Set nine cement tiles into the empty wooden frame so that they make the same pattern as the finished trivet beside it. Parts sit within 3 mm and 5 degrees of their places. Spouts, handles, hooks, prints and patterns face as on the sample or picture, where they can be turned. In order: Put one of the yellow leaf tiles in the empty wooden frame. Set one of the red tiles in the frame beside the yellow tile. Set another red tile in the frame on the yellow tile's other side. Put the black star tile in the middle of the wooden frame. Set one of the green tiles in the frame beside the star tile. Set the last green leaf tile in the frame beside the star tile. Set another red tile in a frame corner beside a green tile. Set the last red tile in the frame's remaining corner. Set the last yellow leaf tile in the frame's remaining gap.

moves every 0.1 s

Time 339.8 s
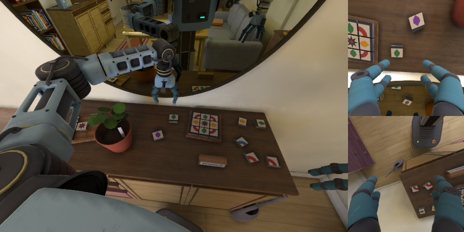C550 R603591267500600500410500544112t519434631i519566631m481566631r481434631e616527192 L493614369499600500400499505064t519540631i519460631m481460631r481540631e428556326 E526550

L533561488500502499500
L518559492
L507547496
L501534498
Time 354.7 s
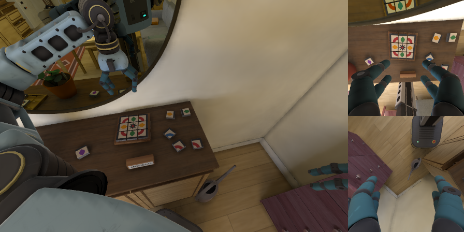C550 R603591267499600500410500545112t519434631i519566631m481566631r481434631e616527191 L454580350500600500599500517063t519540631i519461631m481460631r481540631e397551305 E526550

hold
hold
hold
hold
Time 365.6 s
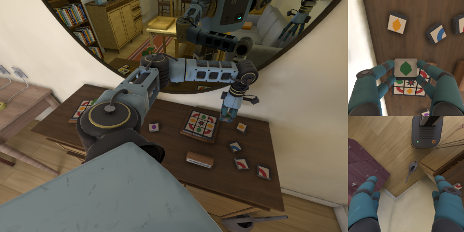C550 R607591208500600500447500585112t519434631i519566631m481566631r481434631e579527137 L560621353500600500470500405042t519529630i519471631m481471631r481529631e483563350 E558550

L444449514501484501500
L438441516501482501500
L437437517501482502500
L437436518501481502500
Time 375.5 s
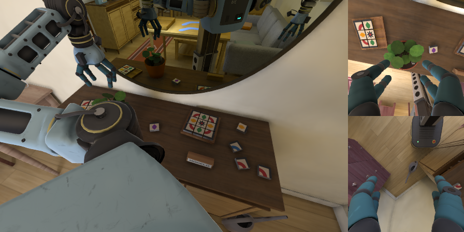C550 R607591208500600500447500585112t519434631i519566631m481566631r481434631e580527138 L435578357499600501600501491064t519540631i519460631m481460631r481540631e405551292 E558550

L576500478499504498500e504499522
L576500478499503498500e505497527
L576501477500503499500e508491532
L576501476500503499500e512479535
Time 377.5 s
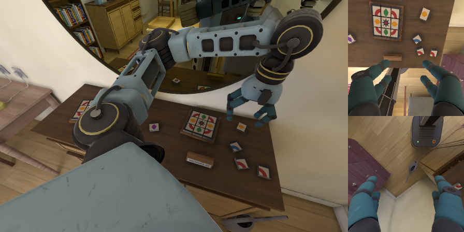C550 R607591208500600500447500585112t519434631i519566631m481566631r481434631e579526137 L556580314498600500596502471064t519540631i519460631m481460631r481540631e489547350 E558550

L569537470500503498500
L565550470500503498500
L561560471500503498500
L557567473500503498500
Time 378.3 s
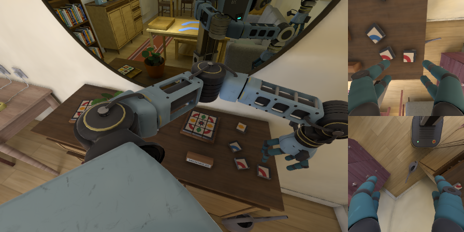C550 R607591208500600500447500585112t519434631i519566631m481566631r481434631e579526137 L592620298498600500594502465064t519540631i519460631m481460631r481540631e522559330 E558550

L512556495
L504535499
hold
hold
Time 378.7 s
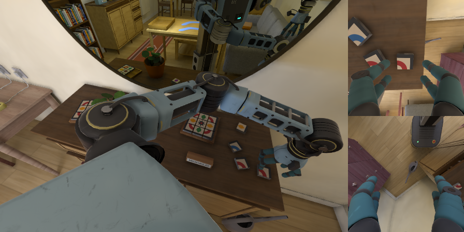C550 R607591208500600500447500585112t519434631i519566631m481566631r481434631e579526137 L594632296500600500594500465064t519540631i519460631m481460631r481540631e524566326 E558550

hold
hold
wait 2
L498500501
L497500502
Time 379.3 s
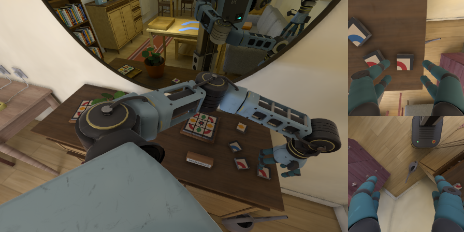C550 R607591208500600500447500585112t519434631i519566631m481566631r481434631e579527137 L594632297500600500594500465064t519540631i519460631m481460631r481540631e524566327 E558550

hold
hold
hold
L498505499
L498510499
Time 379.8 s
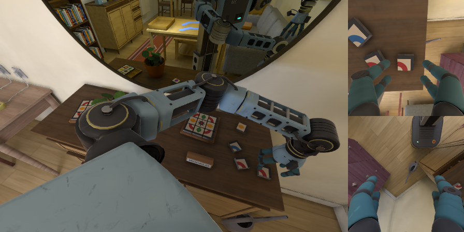C550 R607591208500600500447500585112t519434631i519566631m481566631r481434631e579527137 L594632297500600500594500465064t519540631i519460631m481460631r481540631e524566327 E558550

L498510499
hold
hold
hold
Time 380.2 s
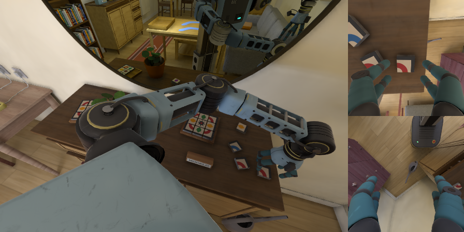C550 R607591208500600500447500585112t519434631i519566631m481566631r481434631e579527137 L594635297500600500594500465064t519540631i519460631m481460631r481540631e524567326 E558550

hold
L498510501t500495500i500505500m500505500r500495500
L498519501
L498524500t500495500i500505500m500505500r500495500
L498522500t500495500i500505500m500505500r500495500
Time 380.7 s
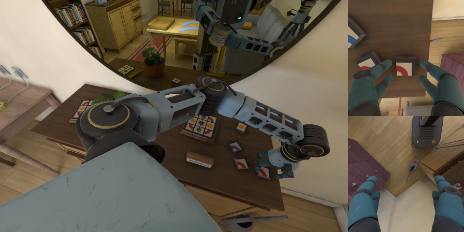C550 R607591208500600500447500585112t519434631i519566631m481566631r481434631e579527137 L594640297500600500594500465055t519536631i519464631m481464631r481536631e524569326 E558550

L498515500t500495500i500505500m500505500r500495500
Lt500495500i500505500m500505500r500495500
Lt500495500i500505500m500505500r500495500
Lt500495500i500505500m500505500r500495500
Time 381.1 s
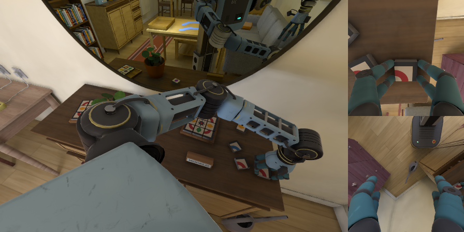C550 R607591208500600500447500585112t519434631i519566631m481566631r481434631e579527137 L594644297500600500594500465044t519530631i519469631m481469631r481530631e524571325 E558550

Lt500498500i500503500m500502500r500498500
Lt500495498i500510498m500509498r500491498
Lt500490497i500516496m500515496r500485496
Lt500489497i500518495m500518496r500483496
Lm500517496
hold
Li500517496m500516496
hold
L499496500
L499491500
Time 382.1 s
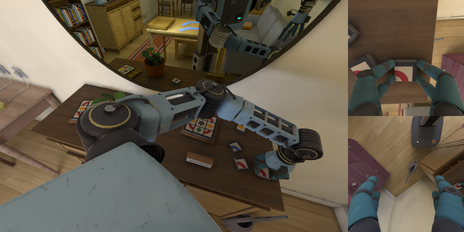C550 R607591208500600500447500585112t519434631i519566631m481566631r481434631e579527137 L594643297500600500594500465042t519529631i519471631m481471631r481529631e524571325 E558550

L497480501
L494468502
L486453506500499501500
L476439512
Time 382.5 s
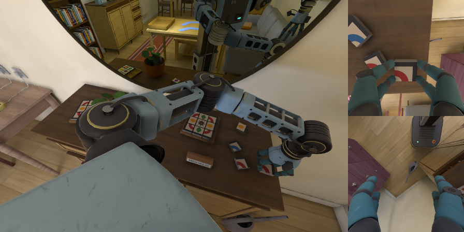C550 R607591208500600500447500585112t519434631i519566631m481566631r481434631e579527137 L591632298500600500594500465042t519529631i519471631m481471631r481529631e522567328 E558550

L464431518500498501500
L454428522500498502500
L448428525499498502500
L445428526499498503500
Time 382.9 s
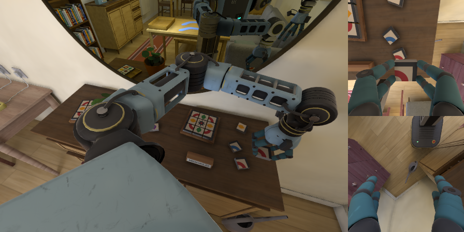C550 R607591208500600500447500585112t519434631i519566631m481566631r481434631e579527137 L578609305500600500595500467042t519529631i519471631m481471631r481529631e512557339 E558550

L443430528499497503500
L441433529500497503500e450472523
L437439531500497503500
L432446532499497503500
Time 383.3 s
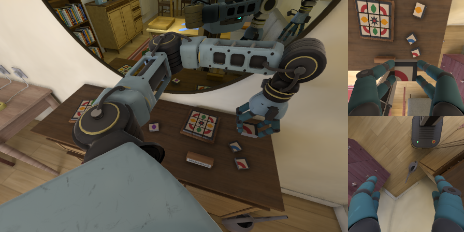C550 R607591208500600500447500585112t519434631i519566631m481566631r481434631e579527137 L559588314498600499596501471042t519529631i519471631m481471631r481529631e495548348 E558550

L429457534499497503500
L426470535499496503500
L425482536500496503500
L425492536499496504500
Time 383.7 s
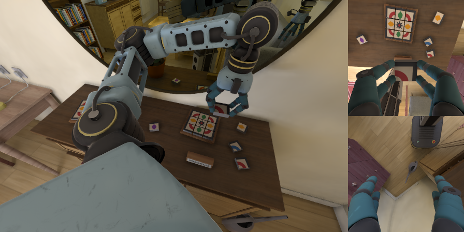C550 R607591208500600500447500585112t519434631i519566631m481566631r481434631e579527137 L536578326497600498597503475042t519529631i519471631m481471631r481529631e472546351 E558550

L425497536499496504500
L425499536
L425499536500496503500
L425499535500496503500
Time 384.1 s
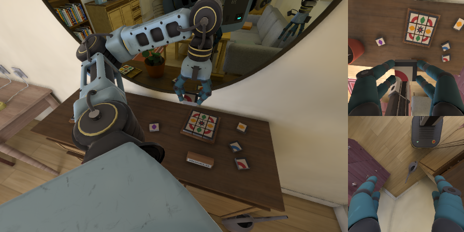C550 R607591208500600500447500585112t519434631i519566631m481566631r481434631e579526137 L512578338495600497598505478042t519529631i519471631m481471631r481529631e447550346 E558550

L425500535500496503500
L426500535500496503500e442503458
L425500535499497503500e447496454
L425499535499496503500e453484451
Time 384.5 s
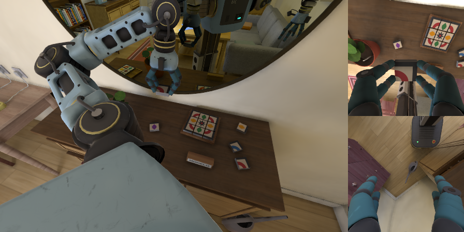C550 R607591208500600500447500585112t519434631i519566631m481566631r481434631e580526137 L489578349493600496598507482042t519529631i519471631m481471631r481529631e426551333 E558550

L425499535500496503500e459473448
L425498535501496503500e468462448
L425498535501497504500e478454451
L425497536501497504500e487455458
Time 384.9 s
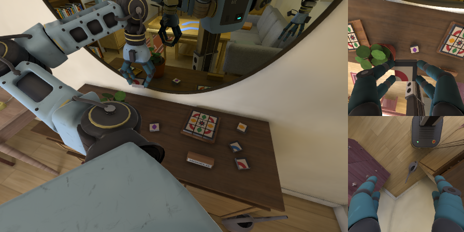C550 R607591208500600500447500585112t519434631i519566631m481566631r481434631e580526138 L465578361490599494599509487042t519529631i519471631m481471631r481529631e415541317 E558550

L424497536501497503500
L424497537501497503500
L424500536501496503500
L424504536501496503500
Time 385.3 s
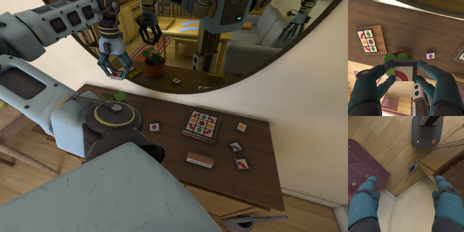C550 R607591208500600500447500585112t519434631i519566631m481566631r481434631e580526138 L441578373488599494599511490042t519529631i519471631m481471631r481529631e413534309 E558550

L424513535501496503500
L425525535501497503500
L428538534501497503500
L432550532501497504500e506517522
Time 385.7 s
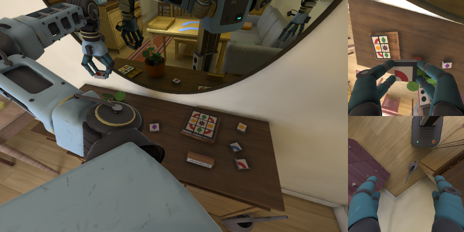C550 R607591208500600500447500585112t519434631i519566631m481566631r481434631e580526138 L418587385487599493599512494042t519529631i519471631m481471631r481529631e414535312 E558550

L437559529501497504500e507524524
L443566526
L451572522501498503500
L462577517
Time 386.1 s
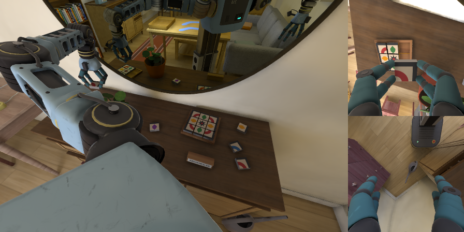C550 R607591208500600500447500585112t519434631i519566631m481566631r481434631e580526137 L400609394486599492599514497042t519529631i519471631m481471631r481529631e417543321 E558550

L473573511502499503500
L485565506
L492551502
L497536500
